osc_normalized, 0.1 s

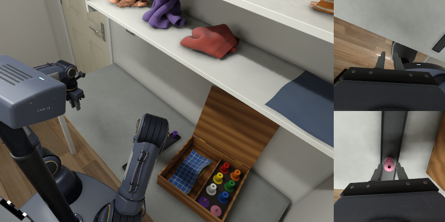R 418 -60 853, -1 -1 -100, -13 -99 1, 38. L 361 318 1042, 0 0 -100, 0 -100 0, 23. Base. Camera -142 -393 1835, 65 28 -70, 48 -87 10

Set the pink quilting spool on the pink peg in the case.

[-0.001, -0.002, -0.026, 0.000, 0.000, 0.000, 0.31, 0.000, 0.000, 0.000, 0.000, 0.000, 0.000, 0.58, 0.000, 0.000, 0.000]
